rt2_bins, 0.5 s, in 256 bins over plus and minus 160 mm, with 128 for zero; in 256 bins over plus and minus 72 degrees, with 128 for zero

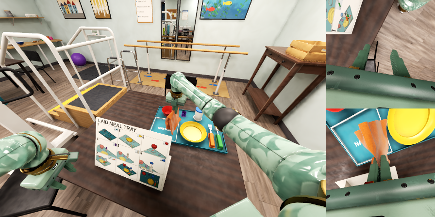R 600 -259 220, -1 0 -100, -65 -76 1, 3. L 383 270 217, 1 0 -100, -94 34 -1, 46. Base. Head -18 40. Camera 135 -26 677, 73 -24 -64, -31 -95 0

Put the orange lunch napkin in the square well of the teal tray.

0 128 128 128 128 128 128 255 128 128 128 128 128 128 148 168 147 139 128 128
